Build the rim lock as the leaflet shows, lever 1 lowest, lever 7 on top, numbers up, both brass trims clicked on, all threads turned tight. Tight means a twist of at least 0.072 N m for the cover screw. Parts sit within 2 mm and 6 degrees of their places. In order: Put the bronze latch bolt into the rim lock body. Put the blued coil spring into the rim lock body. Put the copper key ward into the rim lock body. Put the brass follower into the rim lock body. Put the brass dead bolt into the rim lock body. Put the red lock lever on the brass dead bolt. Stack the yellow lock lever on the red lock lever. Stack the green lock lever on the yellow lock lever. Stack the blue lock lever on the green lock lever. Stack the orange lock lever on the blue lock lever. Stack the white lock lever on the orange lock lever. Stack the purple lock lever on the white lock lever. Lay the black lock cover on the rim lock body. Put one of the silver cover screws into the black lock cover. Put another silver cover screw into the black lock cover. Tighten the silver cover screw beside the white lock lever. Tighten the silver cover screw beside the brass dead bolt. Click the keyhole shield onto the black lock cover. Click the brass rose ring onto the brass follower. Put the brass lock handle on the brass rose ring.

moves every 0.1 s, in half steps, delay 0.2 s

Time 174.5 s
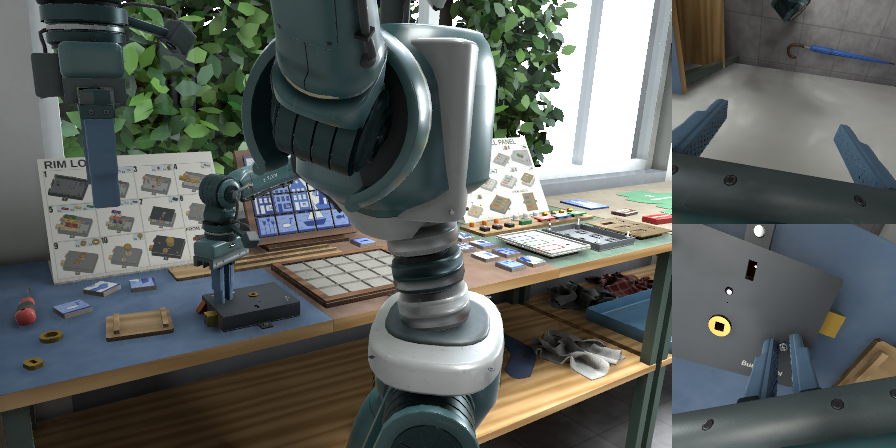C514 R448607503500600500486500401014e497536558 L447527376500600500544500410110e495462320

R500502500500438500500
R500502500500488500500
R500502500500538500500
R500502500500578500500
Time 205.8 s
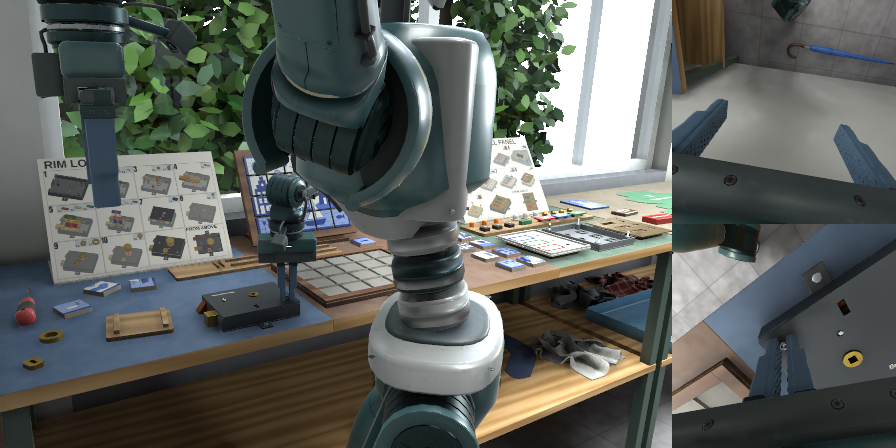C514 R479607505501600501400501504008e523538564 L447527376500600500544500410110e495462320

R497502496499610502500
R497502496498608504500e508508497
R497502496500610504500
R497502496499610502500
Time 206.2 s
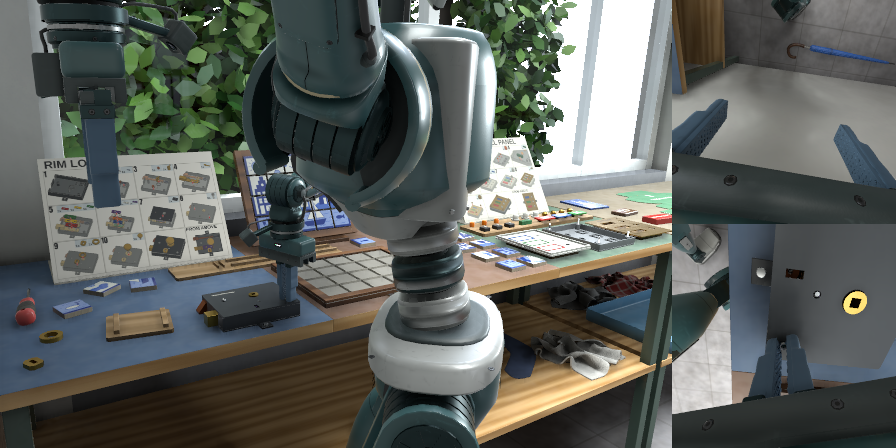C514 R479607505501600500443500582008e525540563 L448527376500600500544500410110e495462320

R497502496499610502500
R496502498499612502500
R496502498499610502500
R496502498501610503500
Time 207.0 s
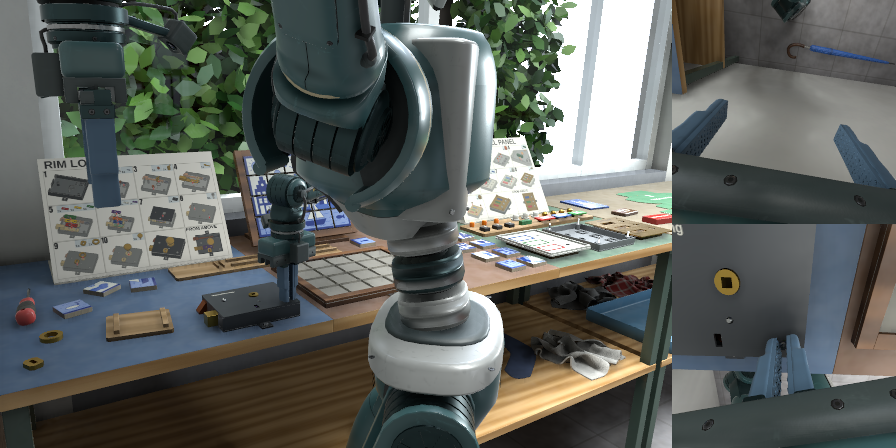C514 R479607505500600500582500558008e529546561 L448527376500600500544500410110e495462320

R497502501501608503500
R497502501502588501500
R499502502500566500500
R499502502500536500500
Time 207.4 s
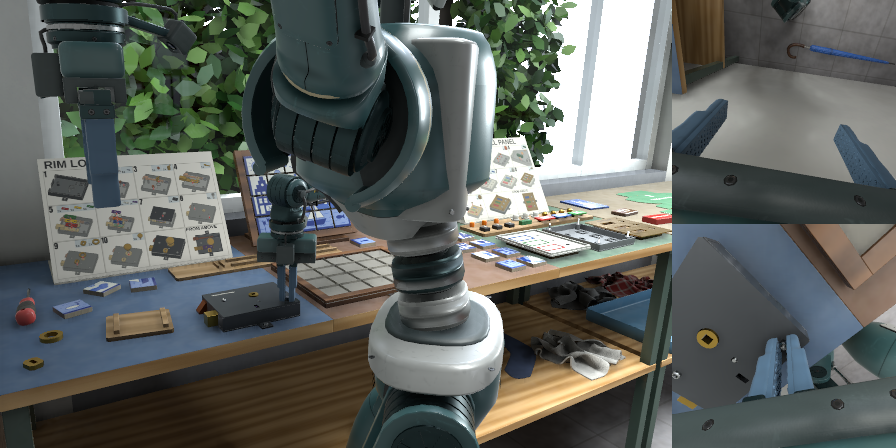C514 R479607505500600500598500480008e532550558 L448527376500600500544500410110e495462320

R500502500500512500500
hold
hold
R500502500500474500510
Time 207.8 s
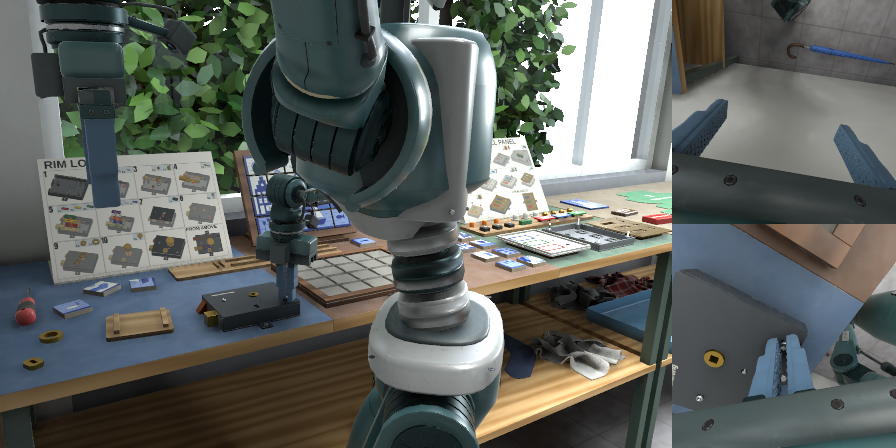C514 R479607505500600500595500469008e533551558 L447527376500600500544500410110e495462320

R500502500500448500506
R499500502500422500500
R500500500500404500500
R500500500500396500500
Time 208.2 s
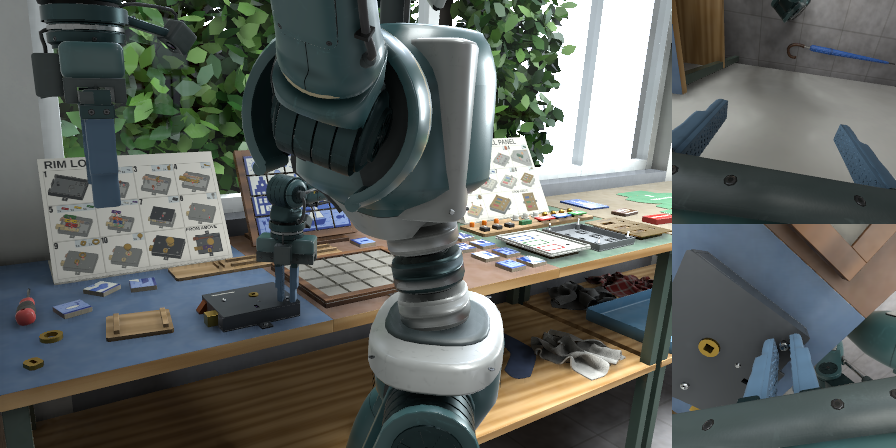C514 R479607505500600500600500504014e531549559 L447527376500600500544500410110e495462320

R500500500500394500500e483478512
R500500500500394500500
R500500500501394498500
R500500500501394498500
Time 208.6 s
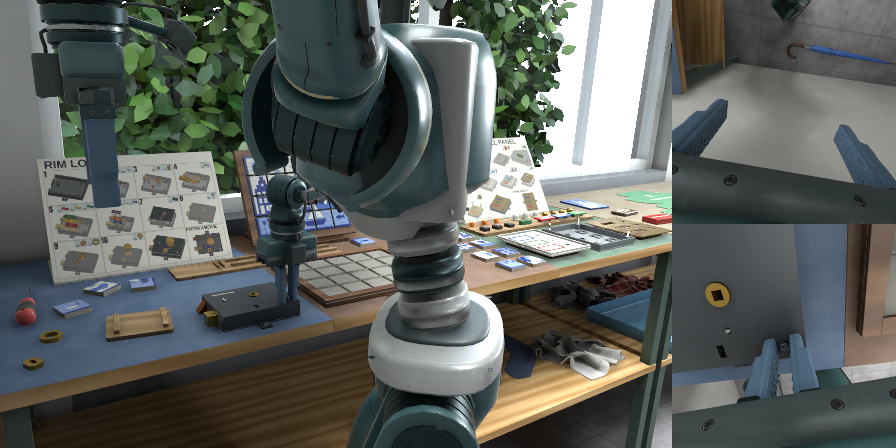C514 R479607505500600500567500574014e528545561 L447527376500600500544500410110e495462320

R500500500500394500500
R500500500498396499500
R500500500501394498500
R500500500500396500500
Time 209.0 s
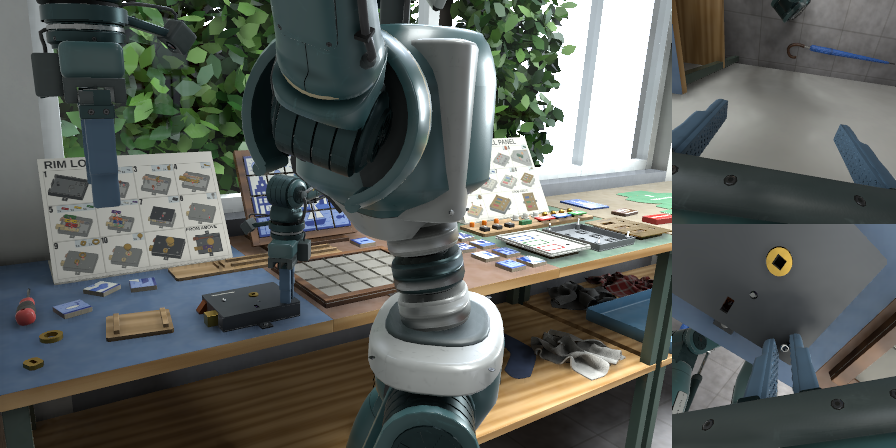C514 R479607505500600500494500600014e526542563 L447527376500600500544500410110e495462320

R500500500498394499500
R500500500501394498500
R500500500501396498500
R500500500500394500500
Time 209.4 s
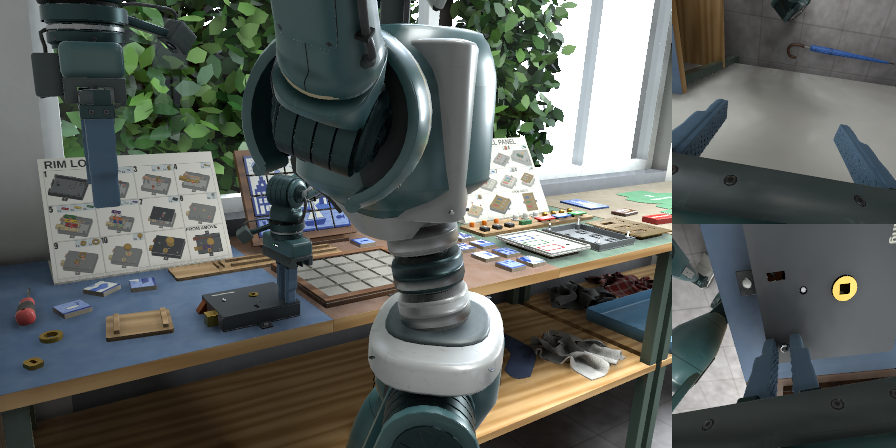C514 R479607505501600500418500557014e524540563 L447527376500600500544500410110e495462320

R500500500500394500500
R500500500501394498500e488484506
R500500500501394498500
R499500502500394500500
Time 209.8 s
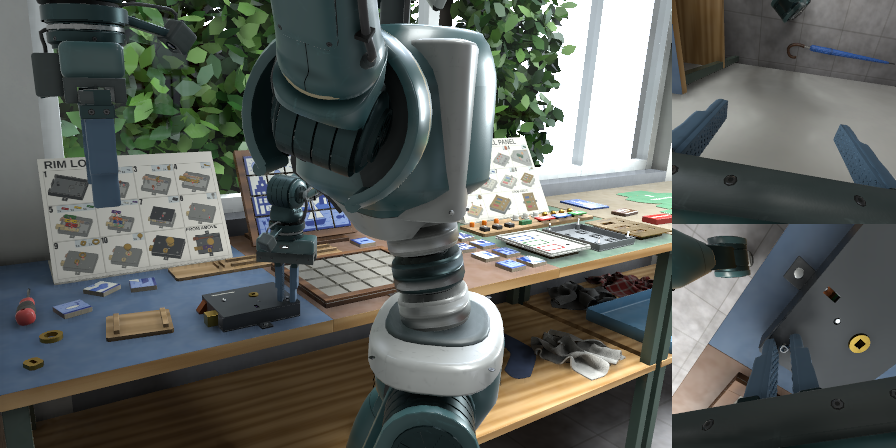C514 R479607505500600501400500491014e522537564 L447527376500600500544500410110e495462320

R500500500498394499500
R500500500501394498500
R500500500501396498500
R500500500501396498500
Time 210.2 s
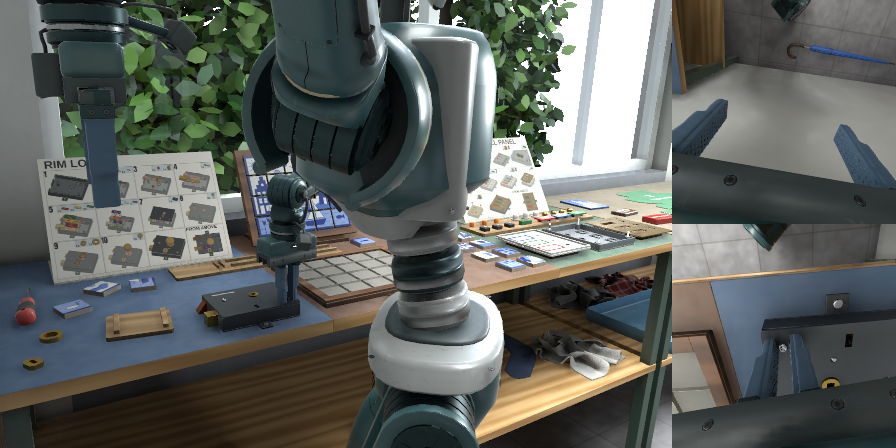C514 R479607505500600501437500422014e521535565 L448527376500600500544500410110e495462320

R500500500500396500500
R500500500500394500500
R500500500501396498486
R498500499501414498500
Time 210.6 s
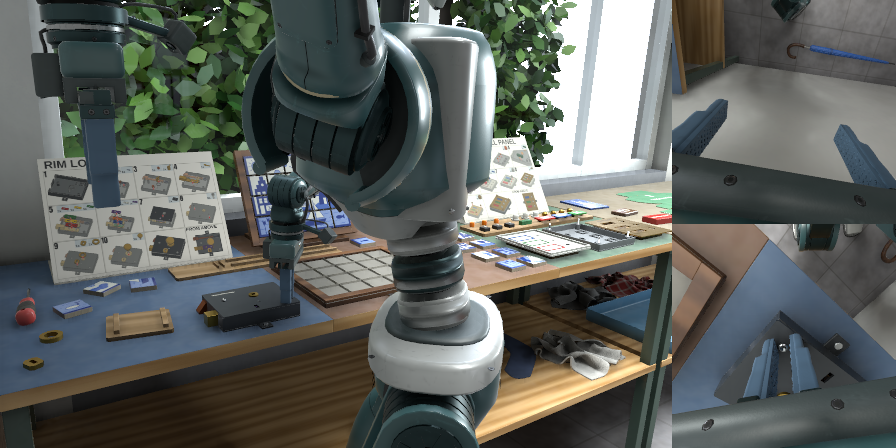C514 R479607505499600500521500402013e520533565 L447527376500600500544500410110e495462320

R498500499500442500500
R498500499500490500500
R498500499500538500500
R498500499499578502500
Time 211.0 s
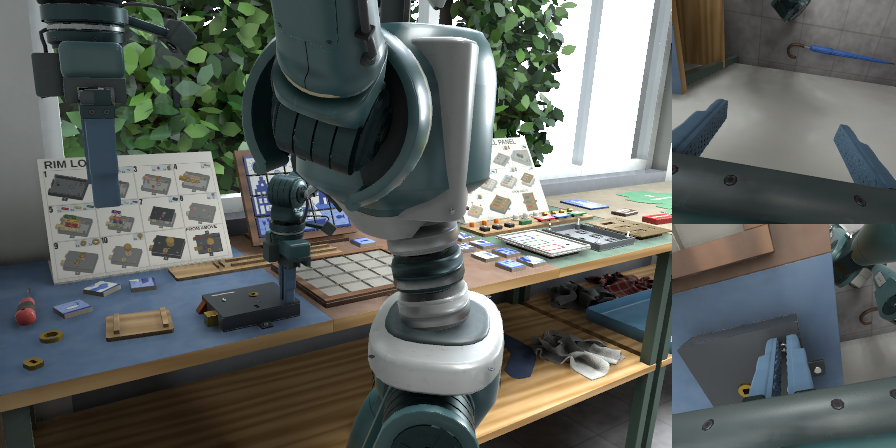C514 R479607505500600501546501411008e519532566 L448527376500600500544500410110e495462320

R498500499499602502500e503504499
R498500499499610502500
R498500499499610502500
R498502499499612502500
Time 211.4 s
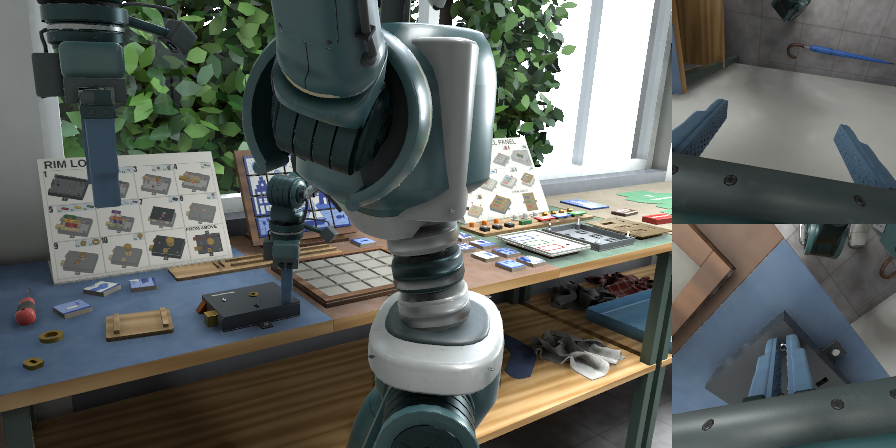C514 R479607505500600501484501401008e519533565 L447527376500600500544500410110e495462320

R499502497499610502500
R499502497499610502500
R499502497499610502500
R499502497499612502500
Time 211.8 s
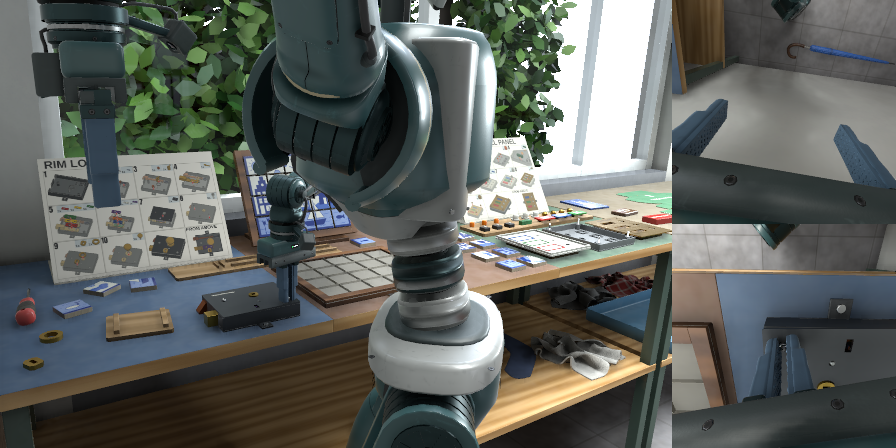C514 R479607505501600501417501445008e521536565 L447527376500600500544500410110e495462320

R499502497499610502500
R499502497499610502500
R499502497501610503500
R499502497501610503500e504508497
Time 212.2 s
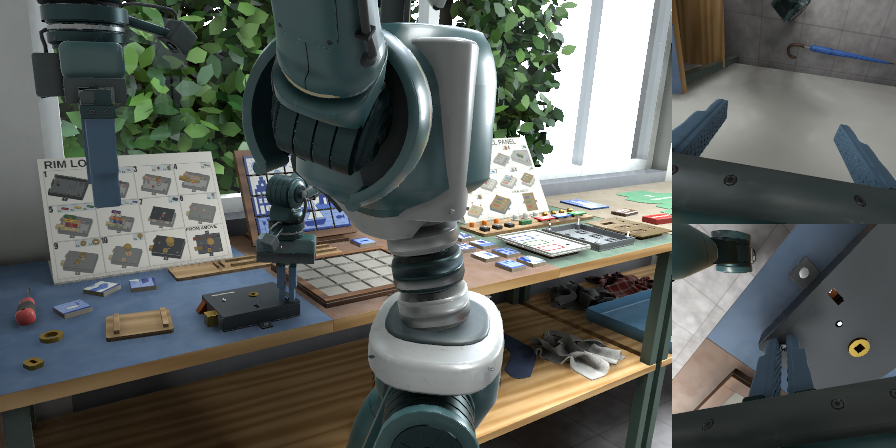C514 R479607505501600500403501525008e524538564 L448527376500600500544500410110e495462320

R499502497499612502500
R499502497499610502500
R499502497499610502500
R499502497499610502500
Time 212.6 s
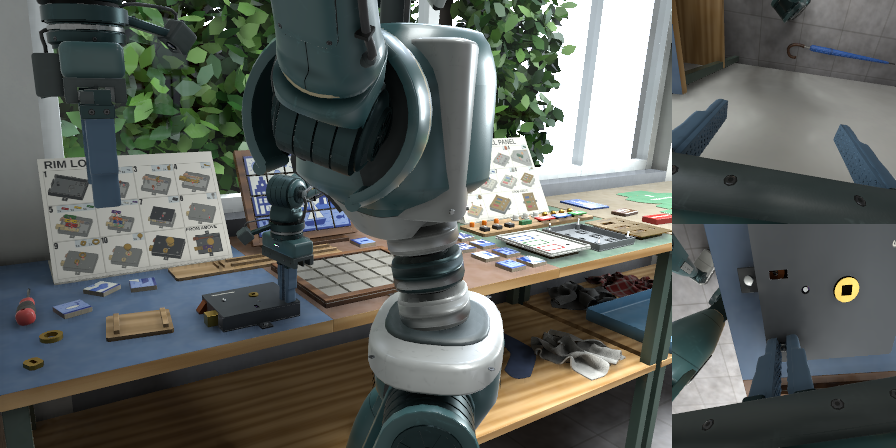C514 R479607505501600500453500588008e525540563 L448527376500600500544500410110e495462320

R498502499500610500500
R498502499500610500500
R498502499502610501500
R498502499502610501500
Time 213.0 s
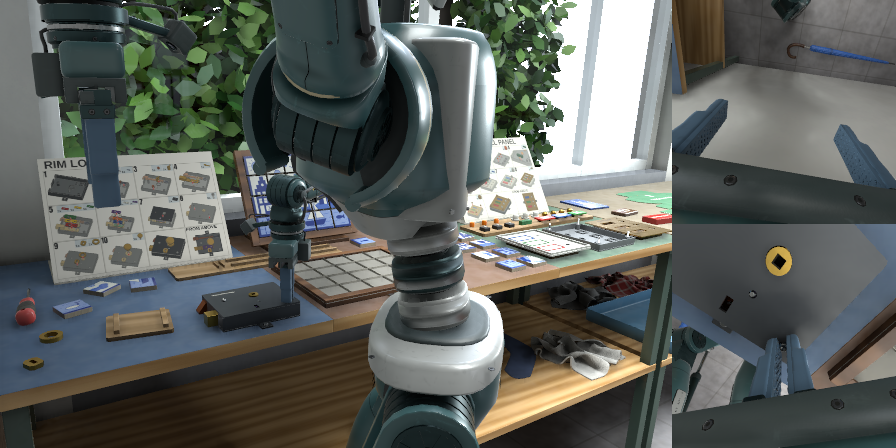C514 R479607505500600499533501594008e528543562 L448527376500600500544500410110e495462320

R498502499499610502500
R498502499499610502500e511514492
R498502499502612501500
R498502499502610501500
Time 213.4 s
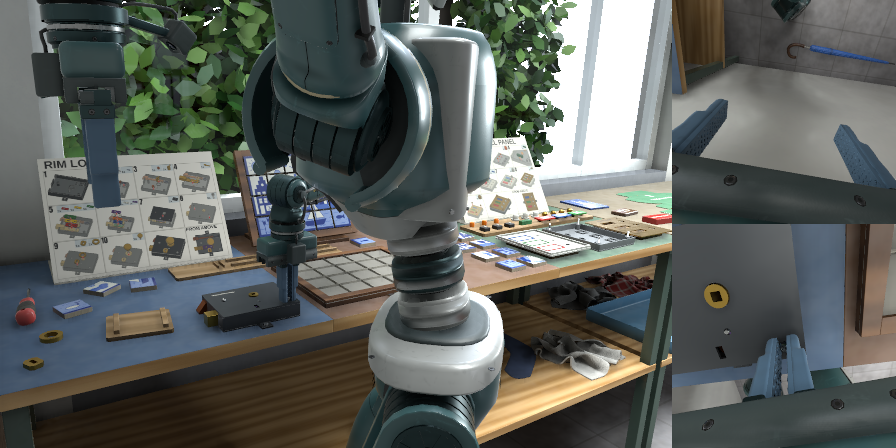C514 R479607505500600499595500530008e530547560 L448527376500600500544500410110e495462320

R498502499499608502500
R498502499499588502500
R500502500502568501500
R500502500502538501500
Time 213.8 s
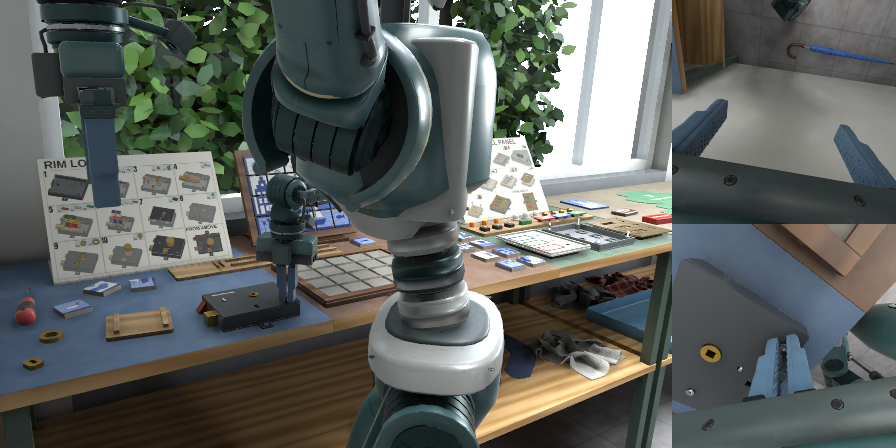C514 R479607505500600499594500465008e533551558 L448527376500600500544500410110e495462320

hold
hold
R500502500500474500510
R500502500500446500506e489484510
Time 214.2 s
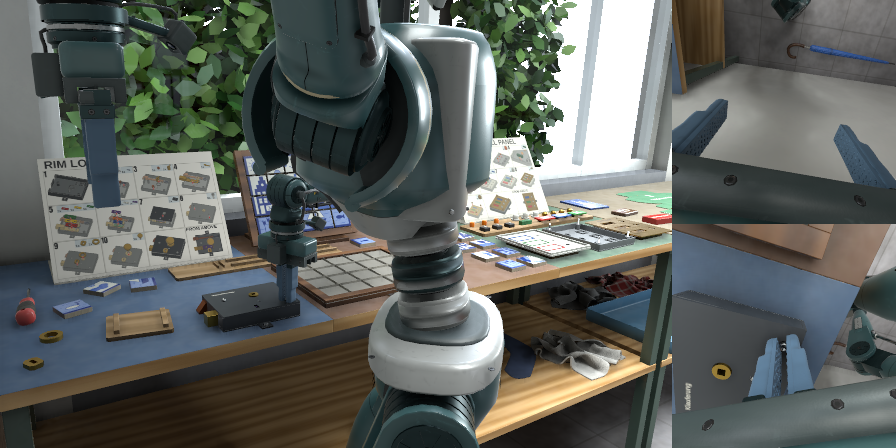C514 R479607505500600500587500450008e534552557 L447527376500600500544500410110e495462320

R500502500502418501500
R499502502502400501500
R501502503501392498500
R503502504501390498500
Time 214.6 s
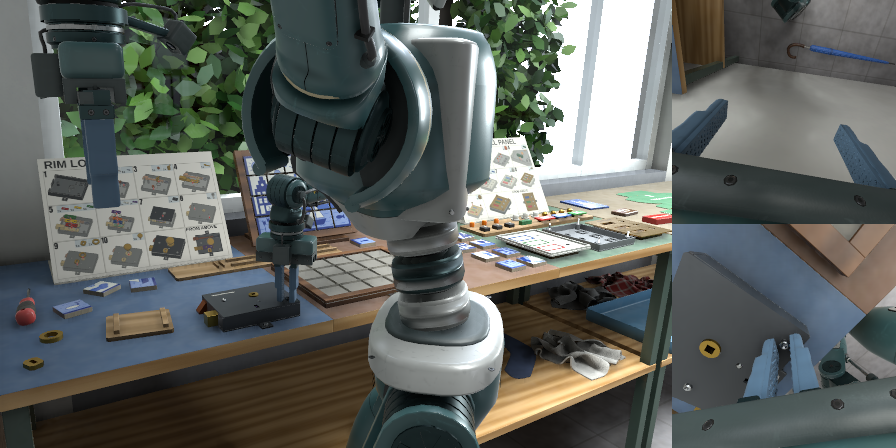C514 R479607504499600499600501504014e531549559 L447527376500600500544500410110e495462320

R501502503500390500500
R502502501500392500500
R501502503501390498500
R499502502501390498500
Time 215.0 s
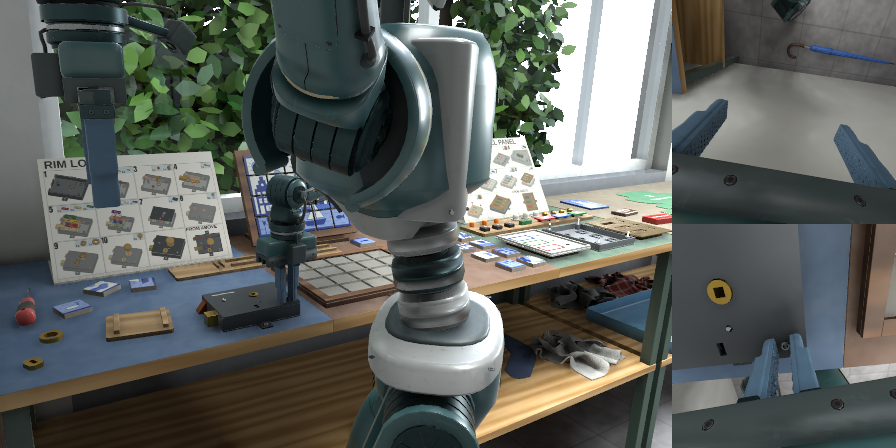C514 R479607505500600499565501576014e529545561 L448527376500600500544500410110e495462320

R500502500500390500500
R503502499500390500500
R504502500501392498500
R502502501501390498500
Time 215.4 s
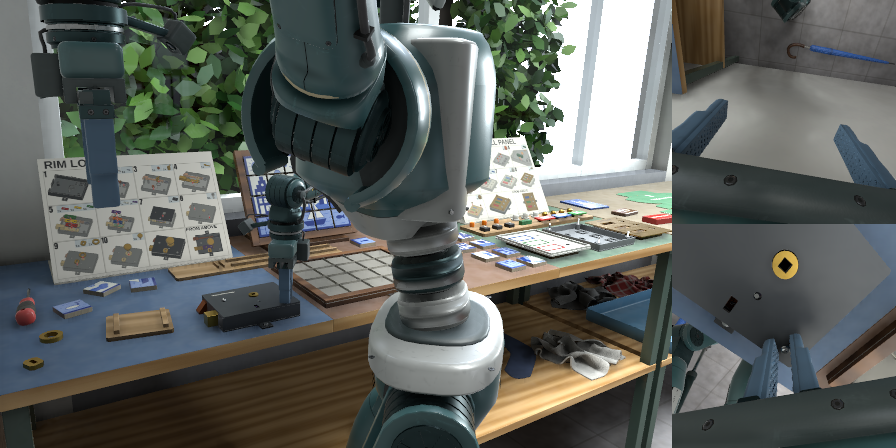C514 R479607505500600500488500599014e526542562 L447527376500600500544500410110e495462320

R502502501501390498500e486484507
R504502500501390498500
R504502500501392498500
R502502501501392498500
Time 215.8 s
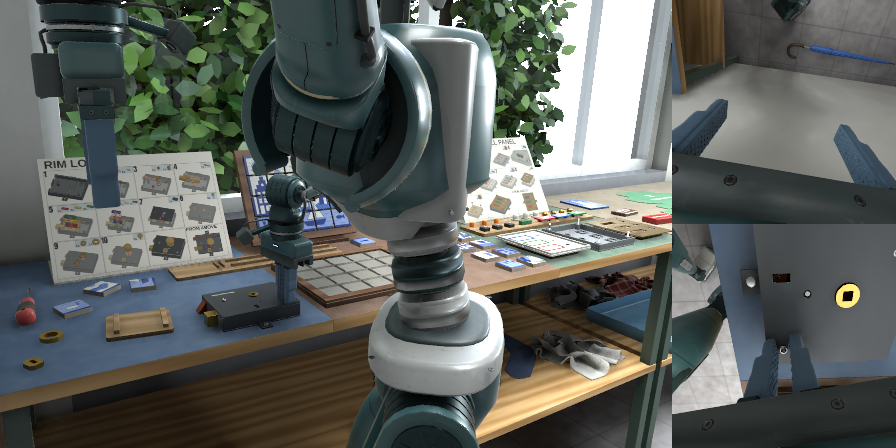C514 R479607505500600500413500550014e524539564 L447527376500600500544500410110e495462320

R501502503501392498500
R501502503501390498500
R499502502501390498500
R500502500501392498500
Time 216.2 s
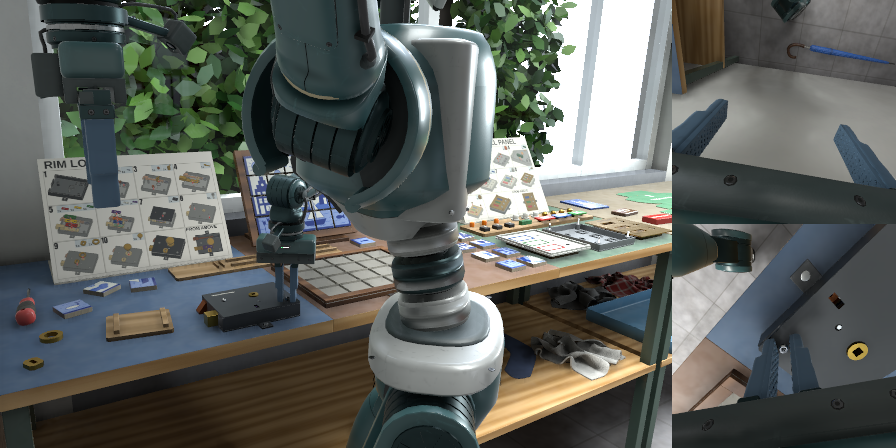C514 R479607505500600501402500480014e522537564 L447527376500600500544500410110e495462320

R501502498499390497500
R504502497499388497500
R501502498501390498500
R501502498501390498500
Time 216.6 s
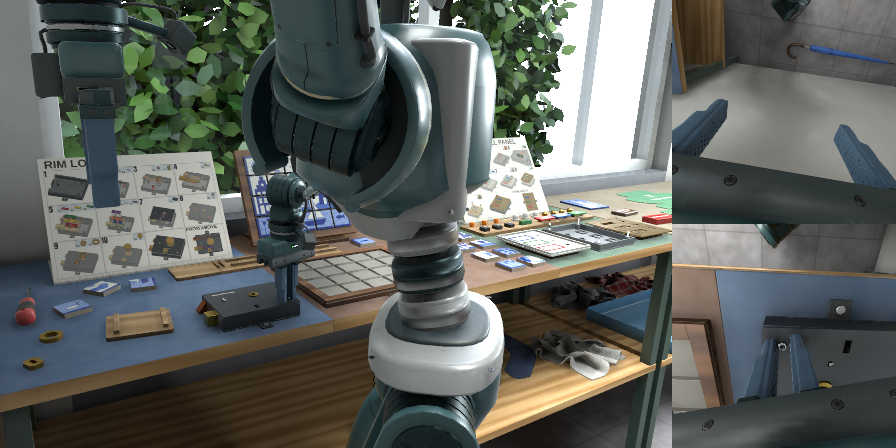C514 R479607505500600501448500415014e521535565 L447527376500600500544500410110e495462320

R503502499499392497500e489484504
R503502499501392498486
R502502501500410500500
R502502501500438500500
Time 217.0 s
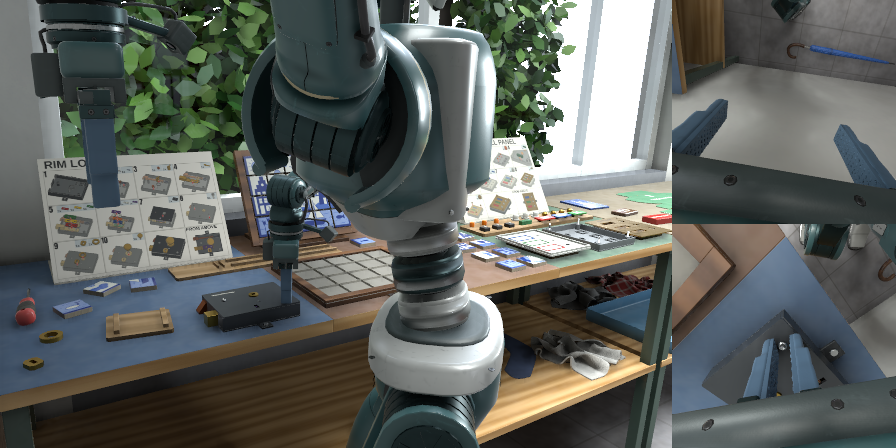C514 R479607505500600500527501404010e518532566 L447527376500600500544500410110e495462320

R502502501500488500500
R502502501500540500500
R502502501500578500500
R502502501500602500500
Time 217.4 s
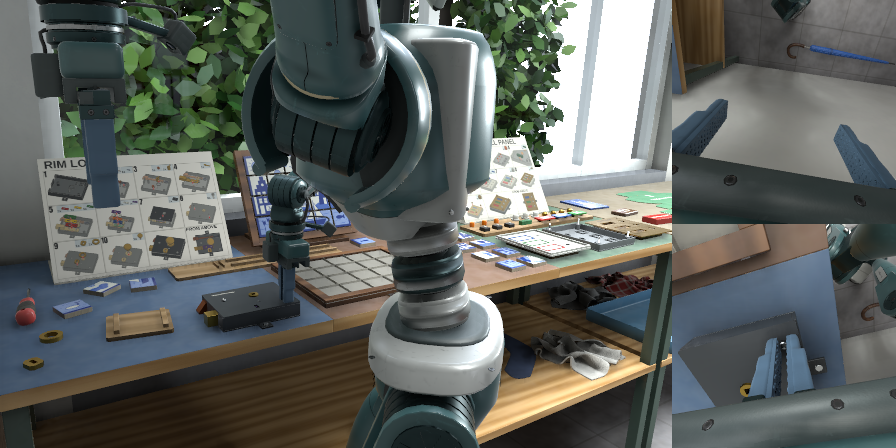C514 R479607505499600500539500408008e519532566 L447527376500600500544500410110e495462320

R503502499500610500500
R503502499500610500500
R503502499500614500500
R502502496499612502500
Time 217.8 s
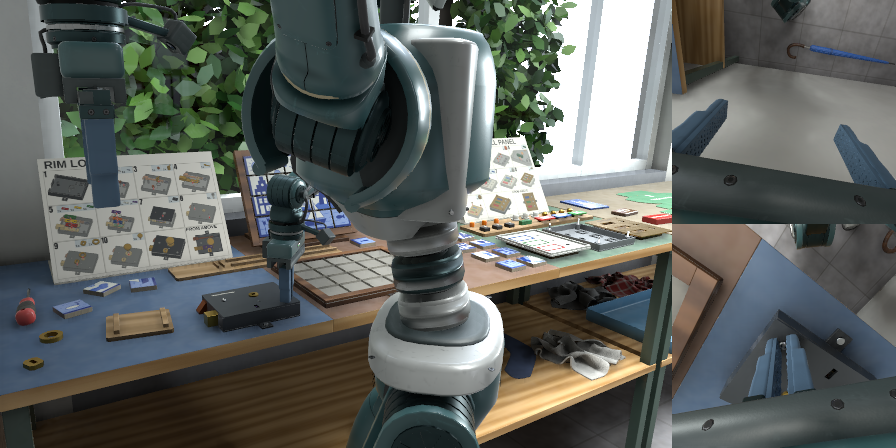C514 R479607505500600501463501407008e520534565 L447527376500600500544500410110e495462320

R502502496499612502500
R502502496499614502500
R502502496499612502500e504508497
R500502496499614502500
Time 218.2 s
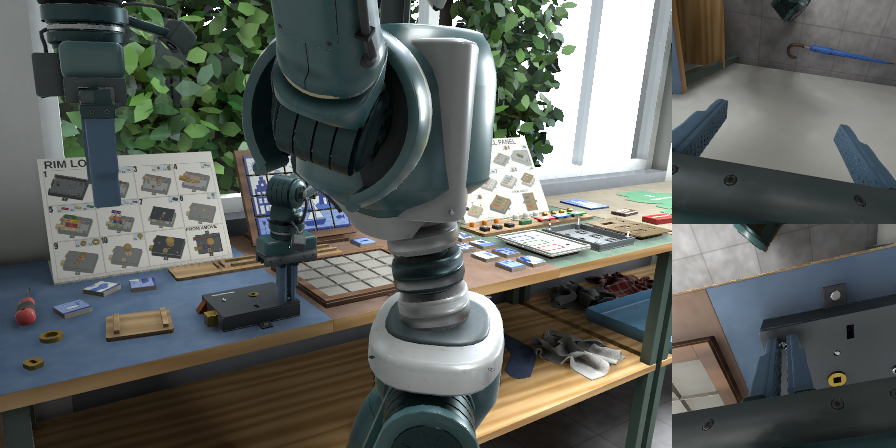C514 R479607506500600501403500474008e522537565 L447527376500600500544500410110e495462320

R500502496497614501500
R498502495497614501500
R498502495499614502500
R498502495499612502500
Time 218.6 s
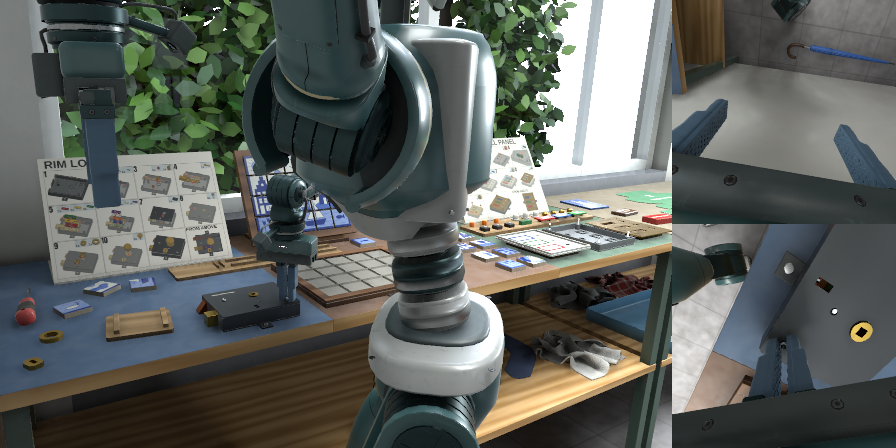C514 R479607505501600500411501545008e524538564 L448527376500600500544500410110e495462320

R497502496499614502500
R497502496501612503500
R495502496501614503500
R495502497499612502500
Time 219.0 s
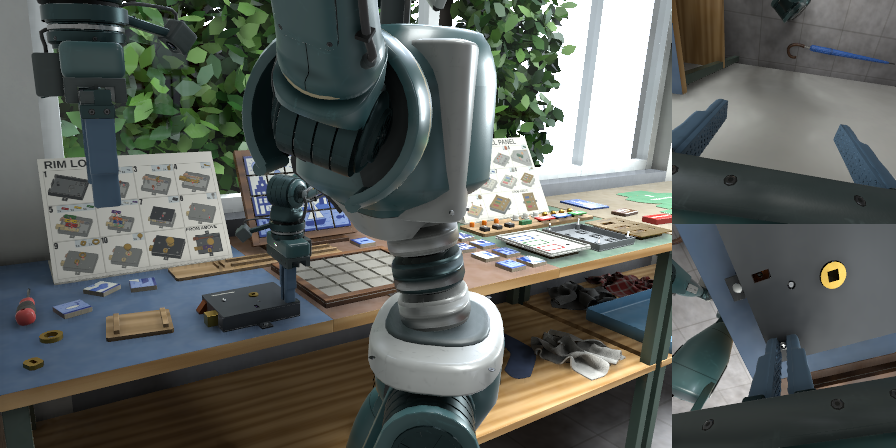C514 R480607505501600500473500596008e526541563 L448527376500600500544500410110e495462320

R496502498499614502500e507510494
R496502498501612503500
R496502500501612503500
R496502500499614502500
